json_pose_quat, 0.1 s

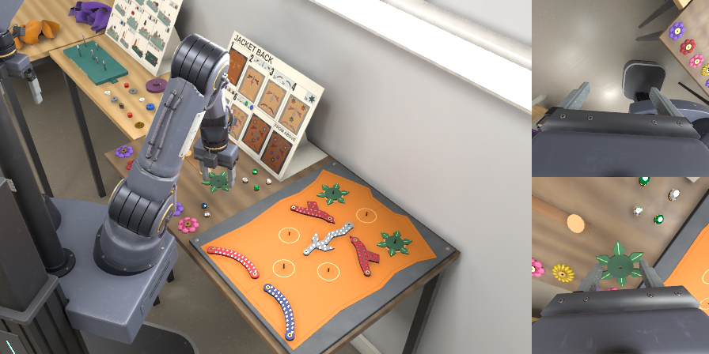R 367 -253 72, 1 0 -100, -9 -100 0, 68. L 340 300 259, 0 0 -100, 0 -100 0, 110. Base. Camera -644 -695 1086, 71 21 -68, 29 -96 0
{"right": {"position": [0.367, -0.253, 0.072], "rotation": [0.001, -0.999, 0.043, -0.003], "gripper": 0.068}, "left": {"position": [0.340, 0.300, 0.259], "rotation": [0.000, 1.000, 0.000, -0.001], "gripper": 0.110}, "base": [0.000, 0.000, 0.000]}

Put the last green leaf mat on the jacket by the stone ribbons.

{"right": {"position": [0.333, -0.293, 0.072], "rotation": [-0.001, -0.999, 0.043, -0.002], "gripper": 0.058}, "left": {"rotation": [-0.001, 1.000, 0.000, -0.001]}}
